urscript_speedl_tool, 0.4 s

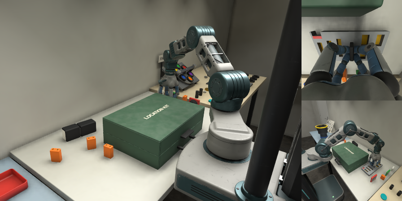R 122 505 1246, 0 100 0, -16 0 99, 15, tips 0 -17 156, 17 0 157, 0 17 156, -17 0 157. Base. Camera 563, 1 38 93, 100 -4 0

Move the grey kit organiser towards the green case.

speedl(in_tool([-0.001, 0.001, 0.007, -0.02, 0.01, 0.02]), a=5)
rq_move(255)
set_thumb([0.000, 0.000, 0.000])
set_index([0.000, 0.000, 0.000])
set_middle([0.000, 0.000, 0.000])
set_ring([0.000, 0.000, 0.000])
set_base([0.000, 0.000, 0.000])
